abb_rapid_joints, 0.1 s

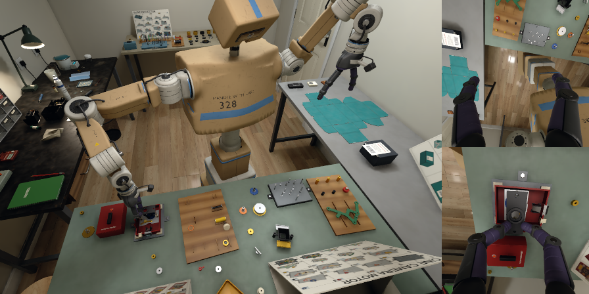R joints 86 89 -105 108 -71 -5 118, 239 -524 100, 0 2 -100, 98 -18 0, 17, tips 0 -16 146, 0 18 147. L joints 165 28 -129 105 -84 60 -123, 298 281 478, 0 0 -100, 0 -100 0, 126, tips 0 75 146, 0 -74 147. Torso joints 587. Base. Camera 760 -382 888, -65 28 -71, 40 92 -1
T_ROB_R: MoveAbsJ [86.0,89.2,-104.6,108.2,-71.4,-5.1,118.4], vmax, fine, tool0;
T_ROB_R: g_MoveTo 16.6;
T_ROB_R: Set_thumb [0.0,-15.6,146.1];
T_ROB_R: Set_index [0.0,17.7,146.7];
T_ROB_L: MoveAbsJ [165.0,27.9,-129.2,105.3,-84.1,60.5,-123.2], vmax, fine, tool0;
T_ROB_L: g_MoveTo 126.1;
T_ROB_L: Set_thumb [0.0,74.6,146.0];
T_ROB_L: Set_index [0.0,-74.1,146.5];
Set_torso [587.1];
Set_base [0.0,0.0,0.0];

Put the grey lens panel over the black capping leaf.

T_ROB_R: MoveAbsJ [85.7,89.2,-104.8,107.9,-70.6,-5.1,118.3], vmax, fine, tool0;
T_ROB_R: g_MoveTo 2.0;
T_ROB_R: Set_thumb [0.0,1.4,138.2];
T_ROB_R: Set_index [0.0,-8.1,134.7];
Set_base [-0.1,-0.1,0.0];
